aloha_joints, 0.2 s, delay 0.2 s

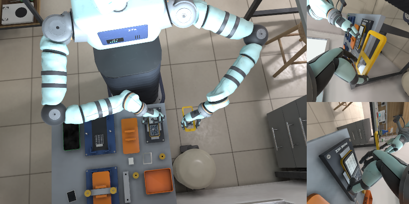R joints 79 32 -92 113 37 -58 44, 420 60 25, 50 -4 -87, 8 100 0, 30, tips 13 9 91, 13 69 92, 5 36 62. L joints 45 76 -52 115 102 -40 -56, 474 216 74, 49 -4 -87, 7 100 0, 28, tips 13 -12 104, 13 -68 105, 5 -38 52. Torso joints 232. Camera 621 18 1179, -25 5 -97, 18 98 0
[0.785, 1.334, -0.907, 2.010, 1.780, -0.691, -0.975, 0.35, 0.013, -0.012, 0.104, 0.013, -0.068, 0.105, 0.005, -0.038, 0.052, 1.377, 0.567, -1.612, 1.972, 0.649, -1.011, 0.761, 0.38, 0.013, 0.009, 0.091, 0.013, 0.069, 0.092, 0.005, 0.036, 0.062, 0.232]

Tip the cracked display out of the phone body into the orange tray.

[0.785, 1.334, -0.907, 2.010, 1.780, -0.691, -0.975, 0.17, 0.014, -0.034, 0.099, 0.015, -0.045, 0.101, 0.005, -0.038, 0.052, 1.365, 0.562, -1.614, 1.962, 0.635, -1.005, 0.758, 0.37, 0.013, 0.010, 0.091, 0.013, 0.068, 0.092, 0.005, 0.036, 0.062, 0.232]
